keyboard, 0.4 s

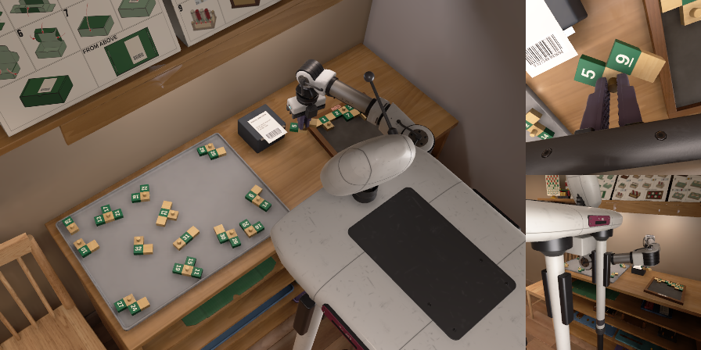R 168 1465 1223, 0 100 -1, 90 1 43, 10. Base. Camera 1593, 2 82 57, 100 -3 0

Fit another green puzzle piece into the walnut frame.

> d60 f26 w33 e32 x10
